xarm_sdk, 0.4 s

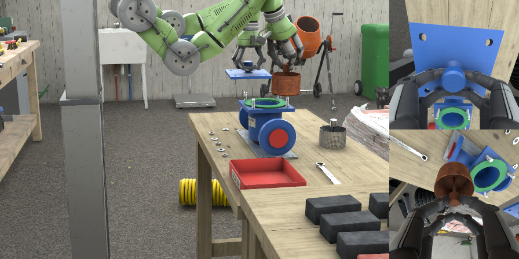R 509 -121 1096, 39 23 -89, -50 87 0, 16, tips 18 -15 147, 18 17 147, -18 6 143, -18 -6 143. L 477 241 1014, 0 0 -100, 100 -1 0, 16, tips 17 14 132, 18 -17 132, -18 -5 130, -18 5 129. Base. Camera 0 -1634 1315, 14 95 -26, 99 -14 -1
right.set_servo_cartesian([509.3, -120.7, 1095.6, 179.8, 27.1, -150.1])
right.set_gripper_position(108)
right.move_thumb(18.3, -15.1, 146.8)
right.move_index(18.4, 16.9, 146.5)
right.move_middle(-18.4, 5.8, 142.7)
right.move_ring(-18.4, -6.0, 142.7)
left.set_servo_cartesian([476.8, 241.2, 1013.8, -179.9, 0.0, 89.4])
left.set_gripper_position(105)
left.move_thumb(16.7, 14.4, 132.1)
left.move_index(18.4, -17.2, 132.2)
left.move_middle(-18.4, -4.9, 129.8)
left.move_ring(-18.4, 5.1, 129.5)
base.move(0.0, 0.0, 0.0)

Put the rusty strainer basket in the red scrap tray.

right.set_servo_cartesian([485.8, -216.2, 1095.9, 179.8, 27.0, -138.2])
right.set_gripper_position(6)
right.move_thumb(18.3, -0.5, 140.8)
right.move_index(18.4, -3.6, 137.5)
right.move_middle(-18.4, -3.2, 138.6)
right.move_ring(-18.4, 3.1, 138.6)
left.set_servo_cartesian([476.0, 241.4, 1019.6, -180.0, -0.6, 89.4])
left.set_gripper_position(8)
left.move_thumb(18.0, -4.9, 117.6)
left.move_index(18.4, 10.4, 111.2)
left.move_middle(-18.4, 19.7, 110.2)
left.move_ring(-18.4, -18.5, 111.0)
base.move(-0.2, 0.1, 0.0)
